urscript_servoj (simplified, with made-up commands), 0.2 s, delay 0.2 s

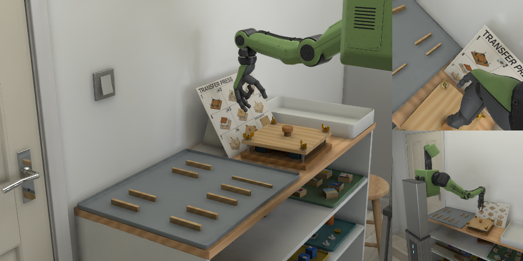R joints 52 2 46 -98 -21, 602 -189 205, -57 -21 -79, 75 25 -61, 45, tips 15 8 124, 21 96 125, 6 40 64, -12 92 122. Torso joints 910. Base. Camera -665 1392 766, 67 -67 -31, -72 -70 -2
servoj([0.9031, 0.0325, 0.7984, -1.7076, -0.3579])
rq_move(135)
set_thumb([0.015, 0.008, 0.124])
set_index([0.021, 0.096, 0.125])
set_middle([0.006, 0.040, 0.064])
set_ring([-0.012, 0.092, 0.122])
set_torso([0.910])
set_base([0.000, 0.000, 0.0000])

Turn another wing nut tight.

servoj([0.8533, -0.0028, 0.7332, -1.5875, -0.6803])
rq_move(136)
set_middle([0.005, 0.040, 0.064])
